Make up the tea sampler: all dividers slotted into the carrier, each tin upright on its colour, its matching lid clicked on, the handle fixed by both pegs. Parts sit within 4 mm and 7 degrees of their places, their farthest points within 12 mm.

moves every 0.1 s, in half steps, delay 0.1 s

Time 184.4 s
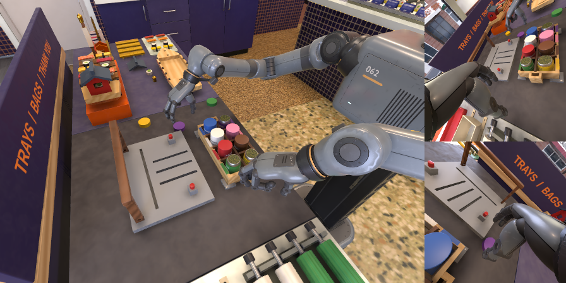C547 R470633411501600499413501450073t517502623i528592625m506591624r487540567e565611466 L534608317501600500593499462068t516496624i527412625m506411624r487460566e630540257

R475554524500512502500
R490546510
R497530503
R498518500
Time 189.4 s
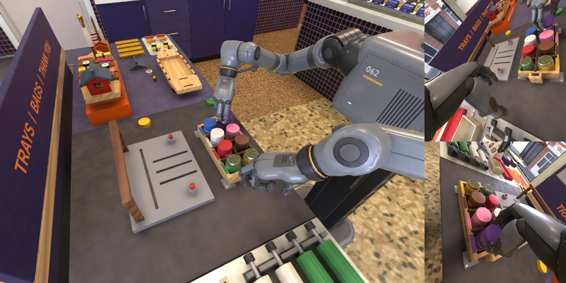C547 R515628408500600500467500406041t516516623i526574625m506574624r487542557e588612480 L534608317501600500593499462068t516496624i527412625m506411624r487460566e630540257

R500512500496500501500t507545483r500501499
R500524500492500500500
R500526502
R500524500
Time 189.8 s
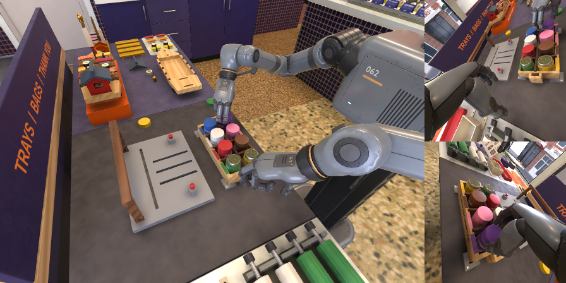C547 R515632408500600496467496406041t518516623i526574625m506574624r486543556e591614479 L534608317501600500593499462068t516496624i527412625m506411624r487460566e630540257

R500526500
R500526500
R500524500
R500528500
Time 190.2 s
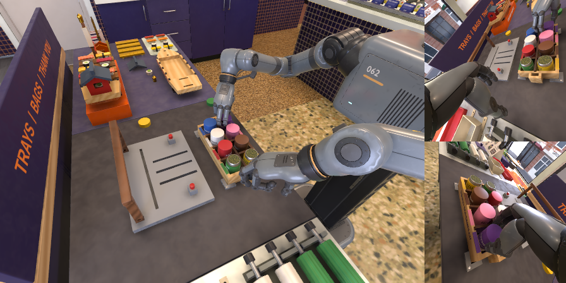C547 R515635408499600496466496406041t518516623i526574625m506574624r486543556e592615479 L535608316500600500593500462068t516496624i527412625m506411624r487460566e630540257

R500528502t504546483
R500524502
R500510502
R500496502
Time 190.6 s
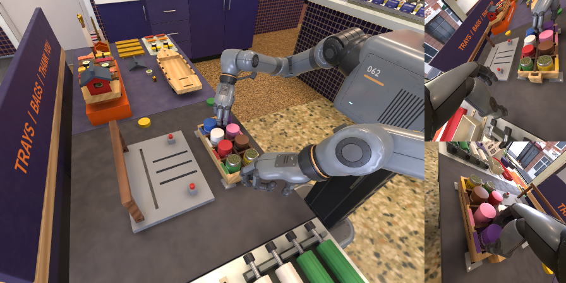C547 R515635408500600496466496406041t517516623i526574624m506573624r486543556e592615479 L535608316500600500593500462068t516496624i527412625m506411624r487460566e630540257

R498486502
R500478500
R502482500
R502492500
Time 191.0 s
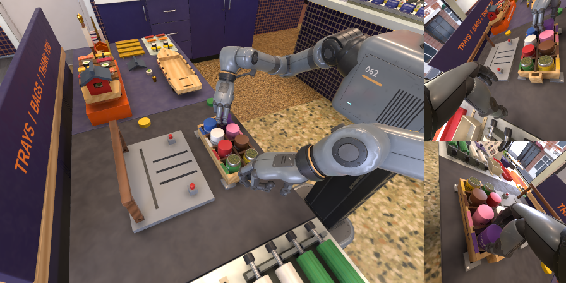C547 R515632408500600496467496406041t517516623i526574625m506573624r486543556e591614479 L535608316501600500593499462068t516496624i527412625m506411624r487460566e630540257

hold
hold
hold
hold
